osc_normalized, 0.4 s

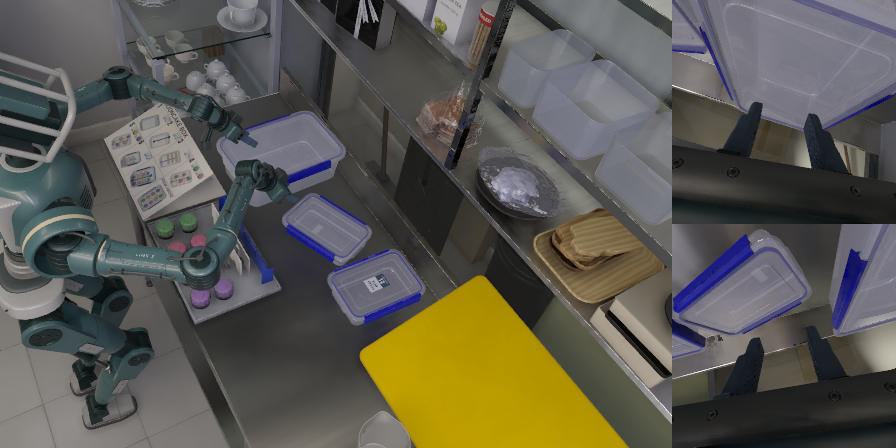R 657 -178 207, 65 11 -75, -6 99 9, 46. L 643 69 210, 68 -5 -73, -6 99 -12, 46. Base. Camera 42 -1233 1508, 39 52 -76, 86 -49 11

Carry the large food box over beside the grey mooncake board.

[0.000, 0.000, 0.000, 0.000, 0.000, 0.000, 0.16, 0.000, 0.000, 0.000, 0.000, 0.000, 0.000, 0.16, 0.015, 0.358, 0.000]
